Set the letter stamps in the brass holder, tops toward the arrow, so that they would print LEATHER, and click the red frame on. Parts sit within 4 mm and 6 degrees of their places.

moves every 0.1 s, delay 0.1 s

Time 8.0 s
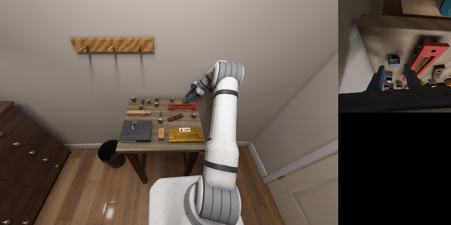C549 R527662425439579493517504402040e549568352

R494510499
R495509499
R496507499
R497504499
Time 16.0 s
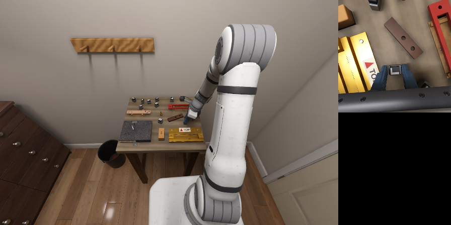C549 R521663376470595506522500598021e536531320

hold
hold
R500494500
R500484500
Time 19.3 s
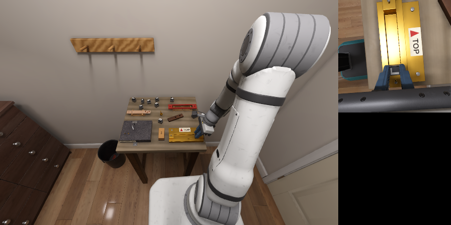C549 R535661348469595499498500600026e543524306

hold
hold
hold
R499494500501499500500
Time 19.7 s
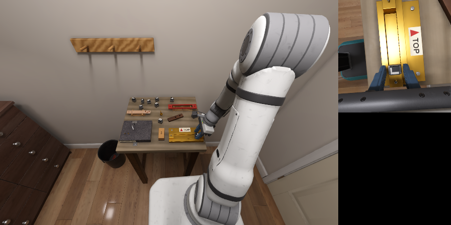C549 R535661348469595499498500600035e543524306

R499484501
R492477508504495500500
R481477521510489499500
R470483533516480498500
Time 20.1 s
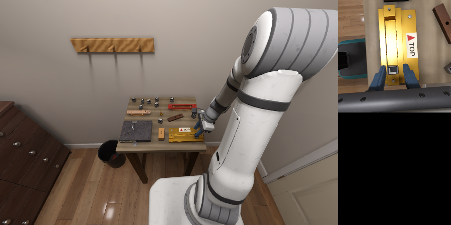C549 R529652354470595506486490599035e539521300

R463491541520471497500
R459496546521465496500
R457499547519463494500
R457500546517462493500
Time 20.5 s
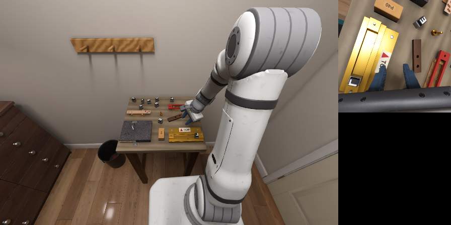C549 R514651370470594517445469578035e532523304

R457500545517461492500
R458500545517461491500
R458500545516461490500
R459501545515462487500
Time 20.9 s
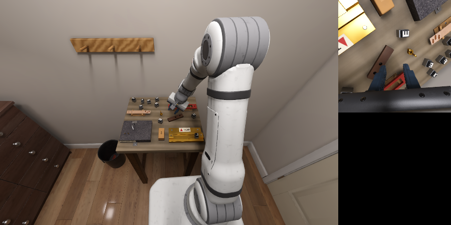C549 R494650392473593523407468519035e524528315

R460501544515462483500
R463502540514462484500
R467503534511461487500
R474506528508464490500
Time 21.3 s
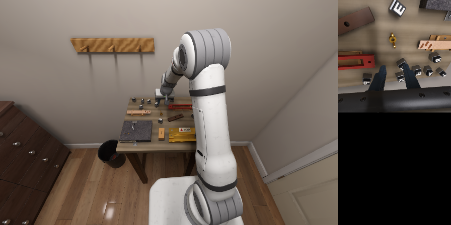C549 R479651408479594526409491460035e514536324

R479509522506469493500
R485511515505477495500
R492511508504487497500
R497508503502494499500
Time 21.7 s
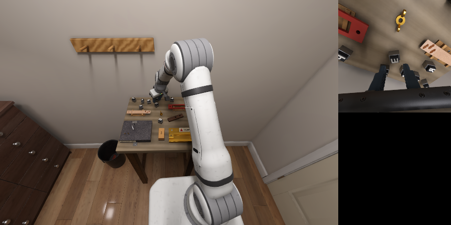C549 R473656414478594526423500436035e510542331

R500504500
hold
hold
R500499500
R500502499
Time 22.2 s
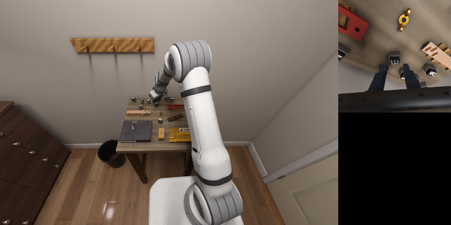C549 R473656414477594526424500435035e510543332

R500507498
R501511498500499500500
R501512499
R500510499
